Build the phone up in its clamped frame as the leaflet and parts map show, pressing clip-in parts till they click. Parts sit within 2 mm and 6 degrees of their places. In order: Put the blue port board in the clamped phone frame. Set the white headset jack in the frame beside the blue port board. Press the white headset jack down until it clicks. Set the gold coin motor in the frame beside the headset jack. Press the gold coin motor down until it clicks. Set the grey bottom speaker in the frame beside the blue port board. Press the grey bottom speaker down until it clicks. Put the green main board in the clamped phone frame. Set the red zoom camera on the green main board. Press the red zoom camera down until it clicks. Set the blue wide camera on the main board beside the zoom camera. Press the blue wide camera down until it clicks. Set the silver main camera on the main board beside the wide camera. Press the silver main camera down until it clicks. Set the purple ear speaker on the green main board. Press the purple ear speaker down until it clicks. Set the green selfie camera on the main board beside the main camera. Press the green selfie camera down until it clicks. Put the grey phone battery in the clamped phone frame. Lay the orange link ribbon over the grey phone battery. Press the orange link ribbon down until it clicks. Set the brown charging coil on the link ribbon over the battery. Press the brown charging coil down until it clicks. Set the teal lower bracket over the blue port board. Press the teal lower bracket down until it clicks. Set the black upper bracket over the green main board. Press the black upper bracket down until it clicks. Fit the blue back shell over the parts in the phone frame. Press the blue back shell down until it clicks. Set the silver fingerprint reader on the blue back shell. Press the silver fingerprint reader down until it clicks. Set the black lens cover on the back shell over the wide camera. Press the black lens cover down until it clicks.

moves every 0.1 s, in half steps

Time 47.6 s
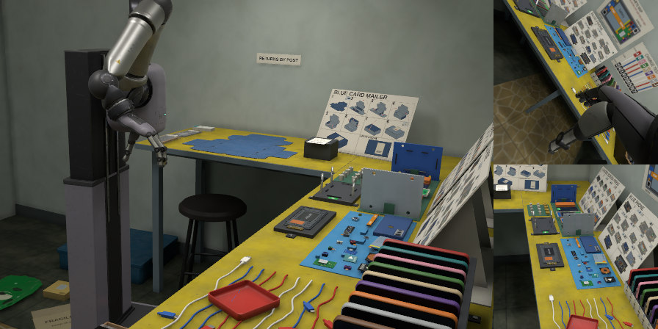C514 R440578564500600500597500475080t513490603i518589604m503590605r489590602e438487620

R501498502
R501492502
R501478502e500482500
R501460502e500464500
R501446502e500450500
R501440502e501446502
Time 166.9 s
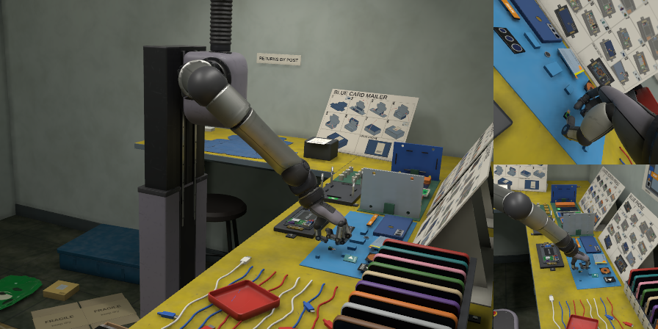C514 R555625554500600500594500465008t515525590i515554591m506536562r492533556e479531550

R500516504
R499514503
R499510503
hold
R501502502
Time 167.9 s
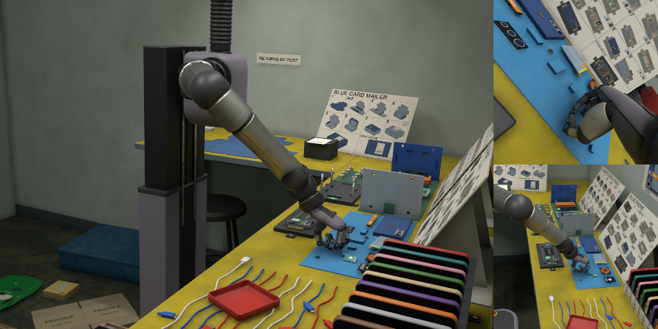C514 R555628554500600500594500465002t515528590i515550592m506536562r492533556e480533550

Ri500495500
Rt500502500i500495500
Rt500501500i500499500
Rt500501499i500499499r500501499
Rt500502498i500498498m500500498r500500498
Rt500503498i501496498m500500497r500500497
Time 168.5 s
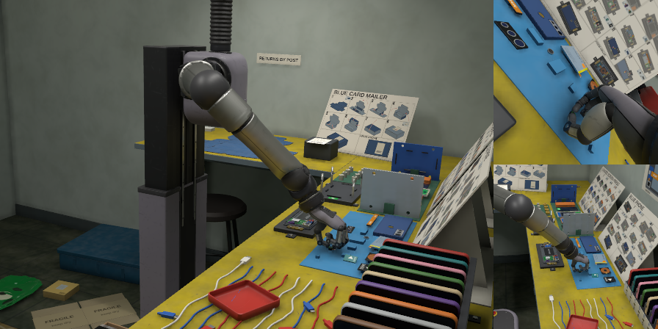C514 R555628554500600500594500465000t515529590i515547592m506536562r492534555e480533550

hold
Rm500500497r500500498
Rm500500497r500500498
Rr500500498
hold
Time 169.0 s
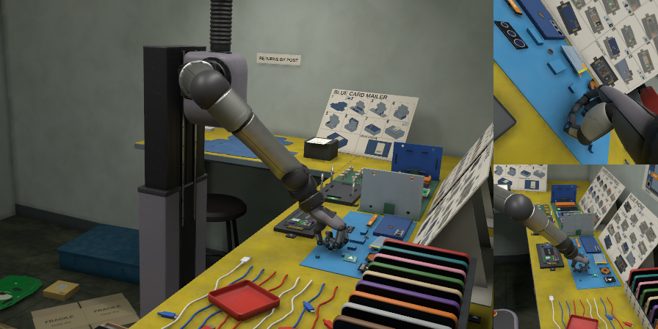C514 R555628554500600500594500465000t514529590i516547592m506536557r492533551e480533550

R499494503
R499484503m500501499r500501499
R498470505500496500500
R495452512500488500500
R485452528500466500500
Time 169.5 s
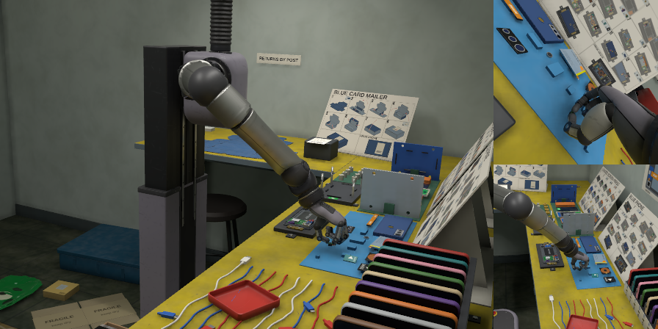C514 R555624555500600500594500467000t514529590i516546592m506537556r492534550e478530550

R474464550500436500500
R463480571500410500500
R456490584500390500500
R451496591500380500500
R449498592500376500500
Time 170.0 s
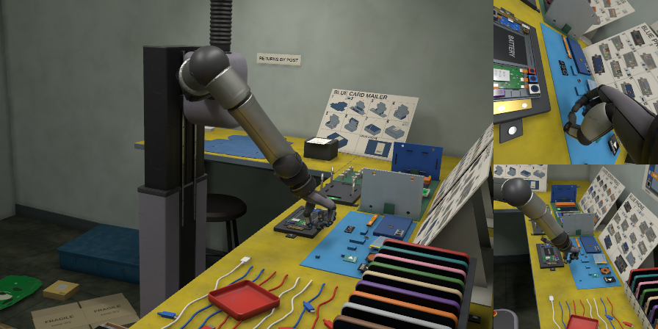C514 R548620568501600500597499526000t514529590i516546592m506537556r492534550e480518552

R449498592500378500500e578452536
R449498588501384502500e578462538
R459502573501404502500
R470510552501432502500
R483514532501460502500
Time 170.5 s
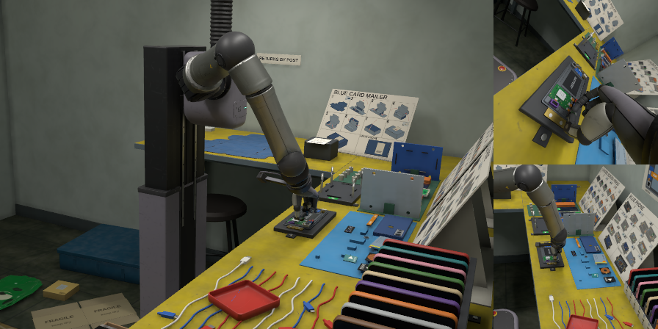C514 R540620584500600500554500584000t514529590i516546592m506537556r492534550e494512558

R492516515
R497512506
hold
hold
hold
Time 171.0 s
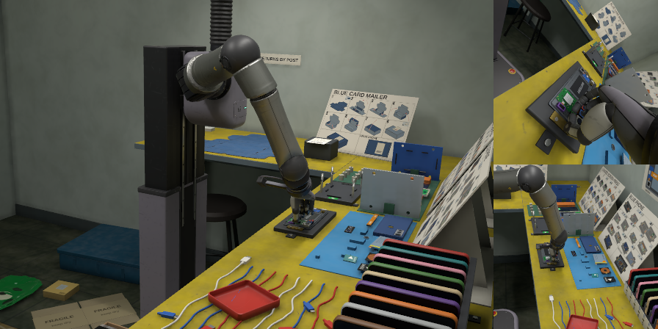C514 R539622586500600501546500589000t514529590i516546592m506537556r492534550e496513559

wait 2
R500502504502502508500
R500504504506504515500t501503499r500501499
R502506504506504515500
R501506502504504512500
R501506502
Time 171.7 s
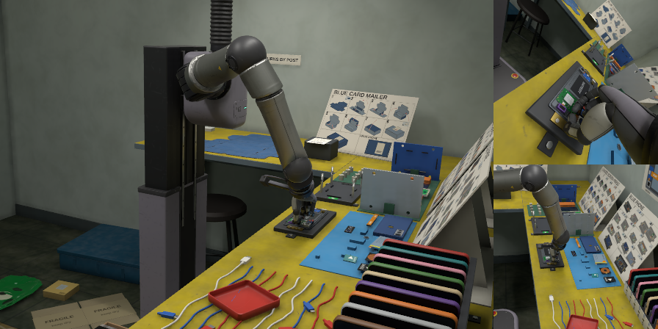C514 R539623586493600503548501588000t515529590i516546592m506537556r492535549e500514561

Rt501502499
Rt500501500i500499500
R499500503t500499500i500501500
Rt500498500i500503500
Rt500497500i500504500
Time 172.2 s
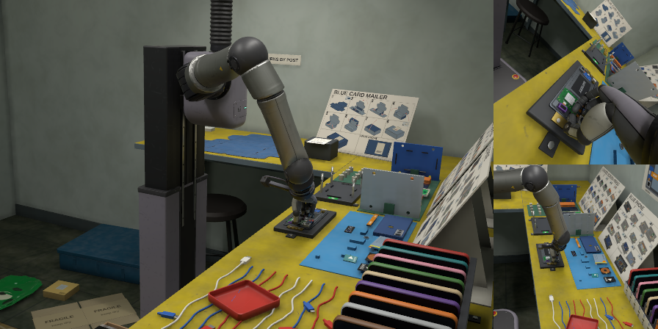C514 R538624586492600504549501587001t515528590i516546592m506537556r492535549e501514561

Rt500498500i499505500m500500501r500499501
Rt499500500m500499504r500499504
Rt500501500m500500505
Rm500500505r500499504
R501494502r500499503
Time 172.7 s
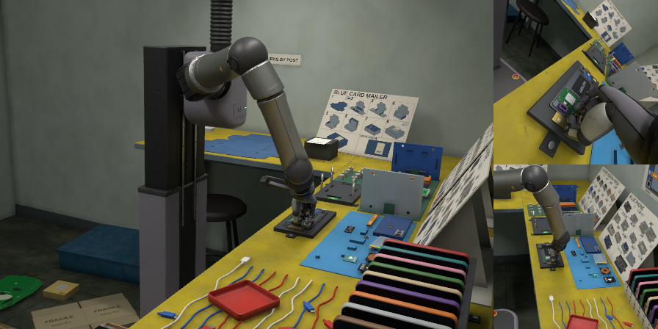C514 R538624586492600504549501587004t514527590i515552592m506537560r492534553e500514561

R500490500t500504500i500496500
R503486496497500495500t500505500i501495500
R503484494494500488500t500504500
R505486493494500485500t500503500i501495500
R503488494495500487500t500502500i500495500
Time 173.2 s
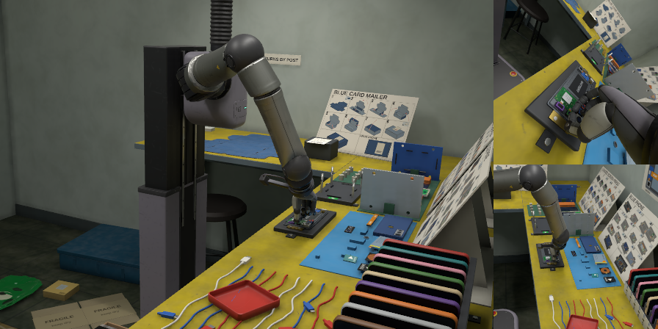C514 R539622585497600501549500587000t515532590i516547592m506537562r492533555e497513560

Rt500503500i500495500
Rt500503500
Rt500504500
Rt500501499i500497498
Rt501502498i501496497m500500498r500501498
Rm500500497r500500498
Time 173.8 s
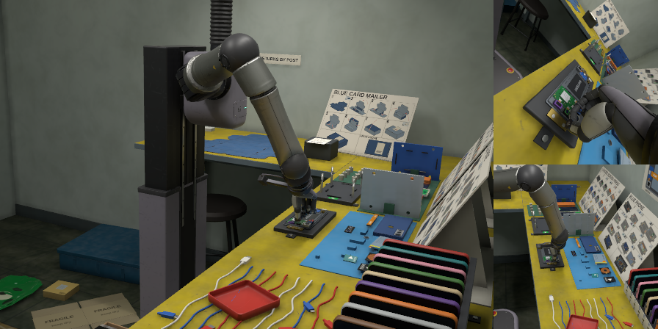C514 R539621584500600500549500587000t515534590i516543592m506537561r492534554e495513559

Ri501497498r500500498
Rt500503499m500500498r500500498
Rm500500498
hold
R498500501r500501499
R496504502t500502499
R496508502i500498499
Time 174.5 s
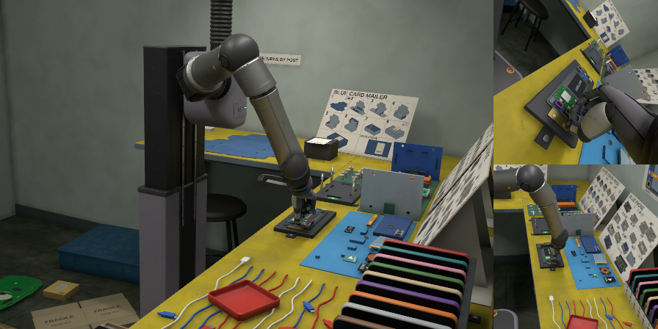C514 R539622584500600500549500587000t514534590i517542591m506537557r492535551e495513559

R497508504
R499508503
R499508503
R499512503
R499516503
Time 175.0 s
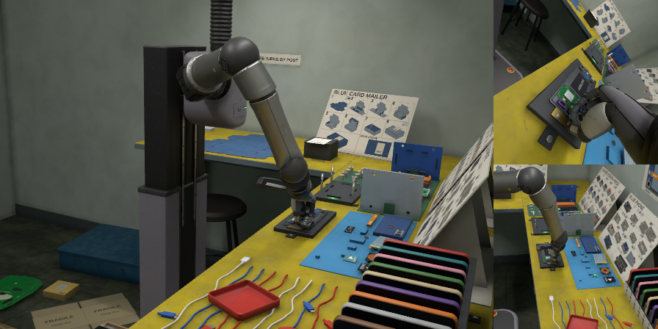C514 R539624585500600501549500587000t514534590i516542591m506537557r492535551e496515558

R500518500
R500522500t501503498i501497499
R498524501t501504498m500500499r500500499
R497526499i500497499m500500498r499500498
R496526500t500506499i500497500
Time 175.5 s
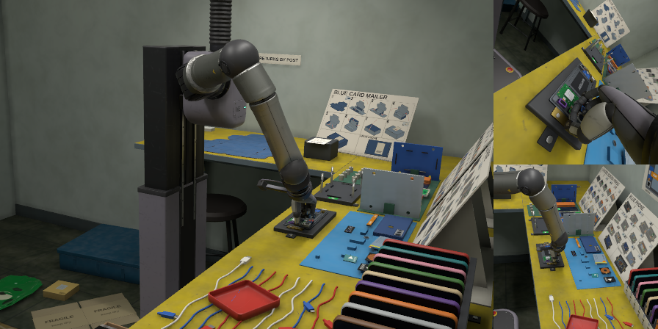C514 R539624585500600501549499587000t515532589i517541589m506537557r492535550e496516558

Rm500500498r500501498
hold
hold
hold
R496516500t500503502i499499503
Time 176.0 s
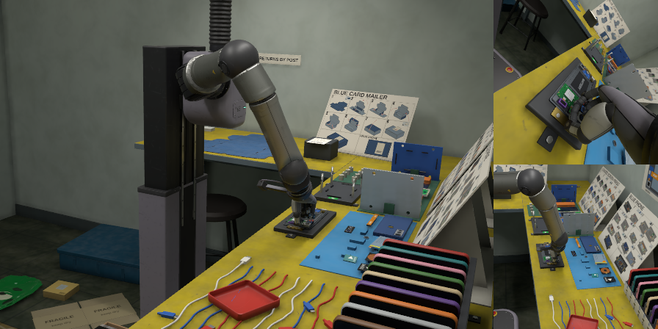C514 R539624585500600501549499587000t515532589i517541588m506537555r492536548e496516558

R496506500t499492508i498511509m500500503r500499503
R496486500t498477511i498528513m499499506r500499505
R497468499t497473510i496535511m499499506
R503464501498504501500t499474506i496539509m500500505r500499504
R511472499498510501500i496533502r500499503
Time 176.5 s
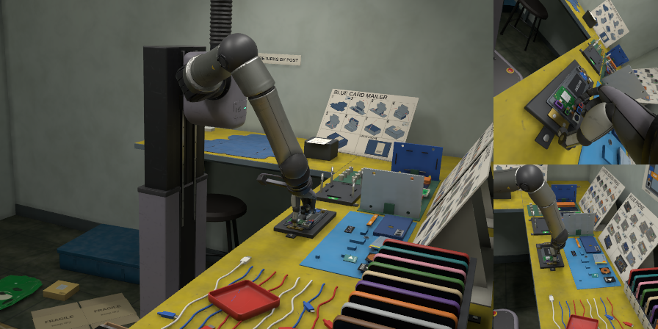C514 R539620584500600500550500587038t513505601i513576601m505536561r492534554e495513558

R532482488500528500500i498510500e496488502
R557490475500550500500i500499501m500500501e499502498
R586496462499576498500e502516495
R605498454500594500500t499500499
R615498449500604500500i500498500
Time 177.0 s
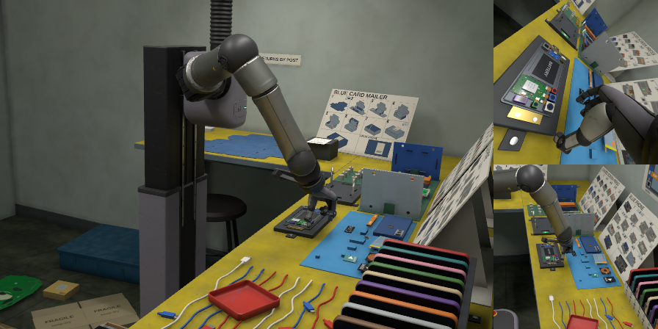C514 R551619579500600500577500563044t513500601i513579602m505536563r492534555e495513558

R621498446500608500500
R622498445499612498500
R622498445499612498500
R622498443499612498500
R616500446499606498500
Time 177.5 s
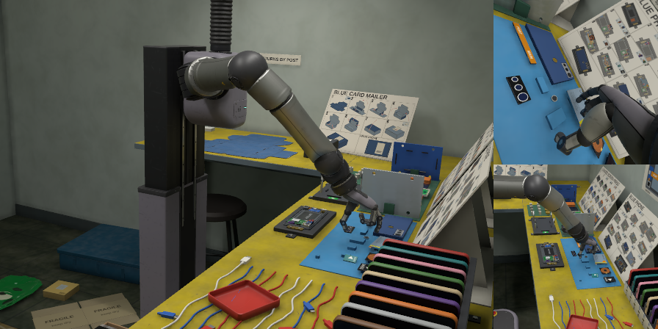C514 R578619566500600500599500485044t512501600i512578602m505536563r492534555e501522559

R599506457499592498500
R579512470499572498500
R550514483499546498500
R526512493
R510508497
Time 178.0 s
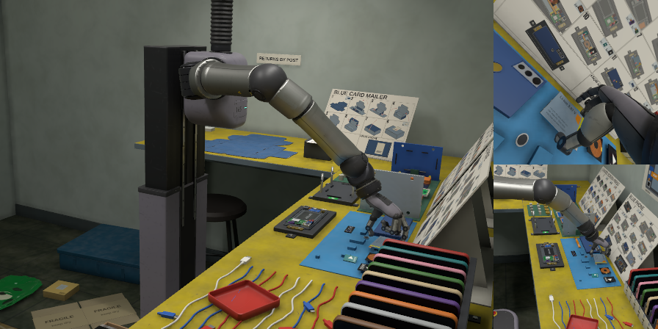C514 R591621560500600500585500447044t512501600i512578602m505536563r492534555e513529566

hold
hold
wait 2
R499500503
R500504504
R500510504
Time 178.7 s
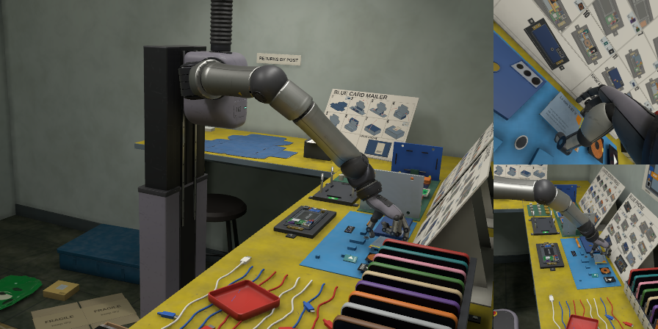C514 R591622560500600500585500447044t512501600i512578602m505536563r492534555e513530566

R500514504
R499516503
R499518503
R499514503
R499510503
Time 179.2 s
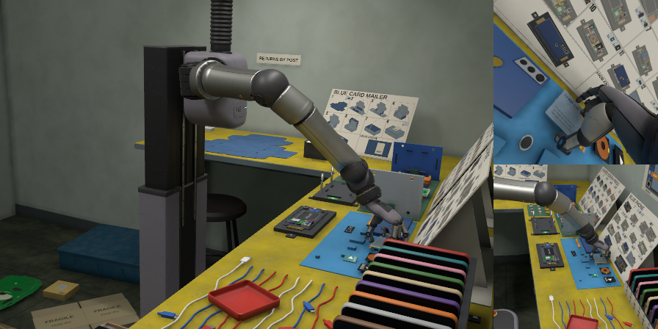C514 R591626560500600500585500447044t512501600i512578602m505536563r492534555e514533567

hold
hold
hold
Rt500505495i500495494
Rt500506494
Rt500505494i500496494
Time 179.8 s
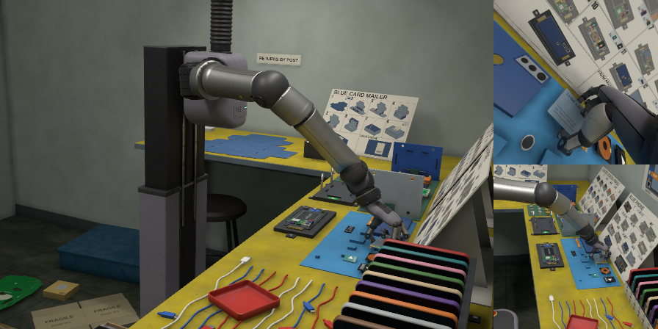C514 R591626560500600500585500447037t512505596i513574597m505536563r492534555e514533567

Ri500497496
Rt500501502i500497501m500500499
Rt501504503i501494502m500500497r500500498
Rt501505503
Rt501507500i501494499m500500497r500500497
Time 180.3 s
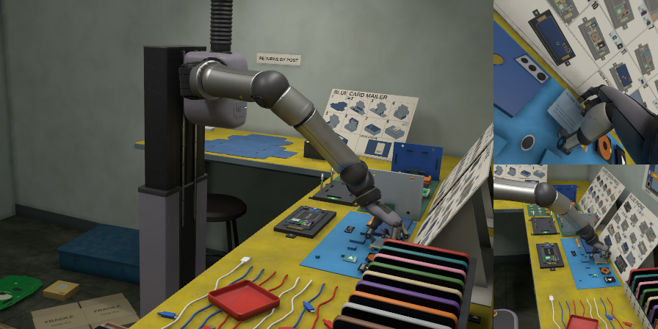C514 R591626560500600500585500447036t513505597i513572597m505536560r492534554e514533567

Rm500500497
Rt500506498i500494498r500500498
Rm500500497r500500498
Rr500500498
hold
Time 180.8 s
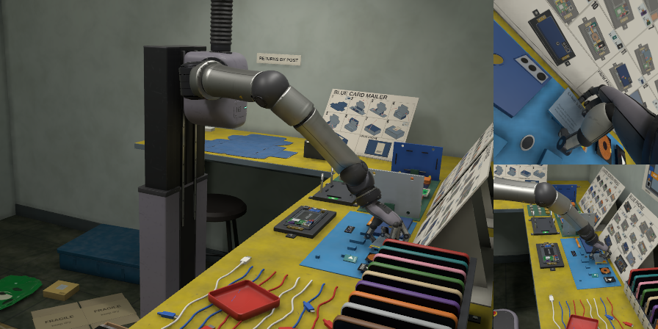C514 R591626560500600500585500447035t513506595i512572596m505536556r492534551e514533567

R499492503m500500498r500500498
R497484504e492494493
R495472507
R487464514m500501498r500501498
R467468535500498500500
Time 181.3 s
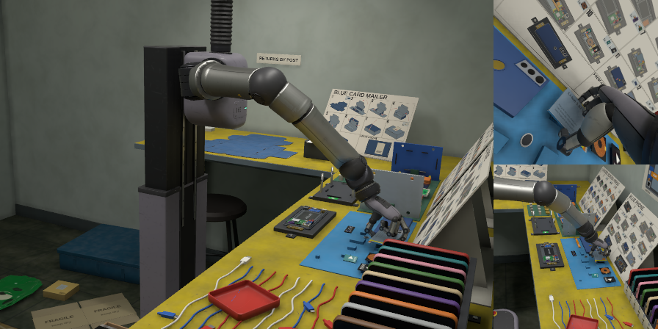C514 R590623562500600500585500447036t513506595i512572596m505537554r492534548e513531566

R441478560500496500500
R417488584500494500500
R403494600500492500500r499501499e457490470
R396496611500492500500e458494472
R393496615500492500500e469502480
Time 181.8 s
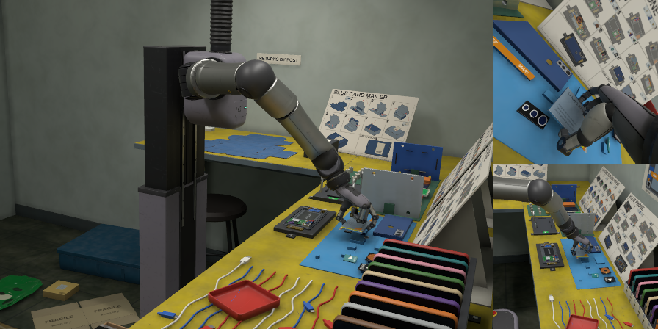C514 R573621579500600500587500451036t513506595i512572596m505537553r491536547e505527561

R391496616500490500500e476506485
R392498613501490502500e486512491
R396498608501492502500e495518496
R403498600500492500500
R425502577
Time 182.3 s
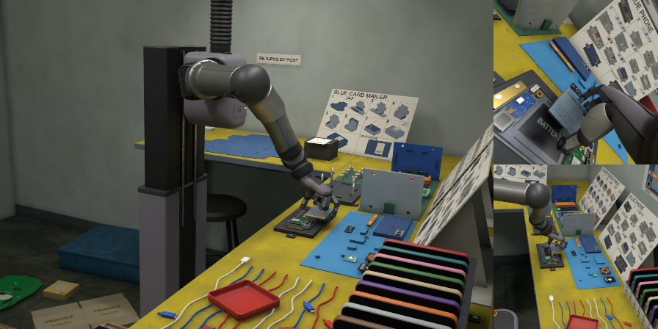C514 R552621601500600500590500456036t513506595i512572596m505537553r491536547e502529559

R449506554500496500500
R471508531
R488506515
R495504507
hold
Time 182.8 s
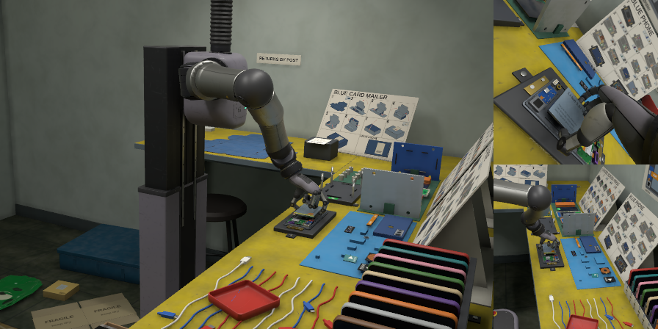C514 R547622606500600500590500457036t513506595i512572596m505537553r491536547e504532560

hold
hold
Rt499506500r500501500
hold
hold
R501500502496498502500
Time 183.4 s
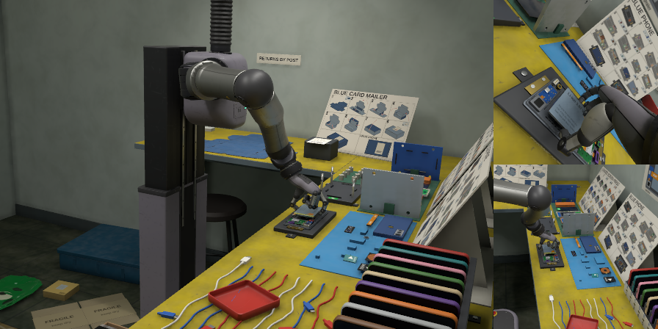C514 R547622606500600500590500457036t512506595i512572596m505537553r491537547e504532560

R503502501492498502500
R503502501490498503500
hold
R501500502
R501500502
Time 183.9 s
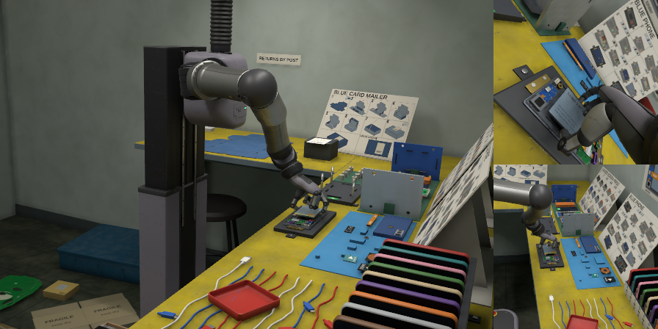C514 R547623605499600496591499458036t512506595i512572596m505537553r491537547e507532561

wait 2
R499500503
Rt501504500i501496500
Rt500501500i500499500
Rt500499501i500501501
Rt500498503i500502503
hold
